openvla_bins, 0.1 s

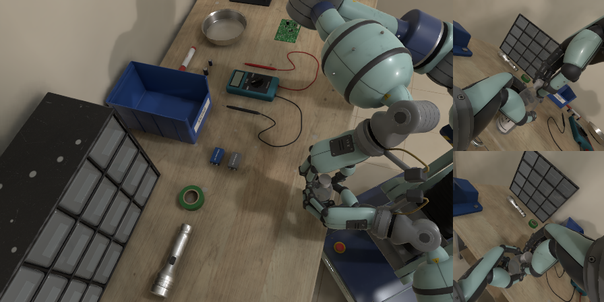R 201 59 667, 12 48 87, -99 4 11, 21, tips 15 28 124, 24 63 125, 5 64 125, -10 43 56. L 201 75 729, -36 -59 73, 90 -42 11, 18, tips 16 -30 124, 24 -61 124, 7 -63 124, -10 -43 56. Camera 771, -12 -48 -87

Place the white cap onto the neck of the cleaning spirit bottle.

128 128 128 126 121 115 67 128 127 128 127 129 128 128 128 128 128 128 128 128 128 128 128 128 128 7 128 128 128 128 128 128 128 128 128 128 128 128
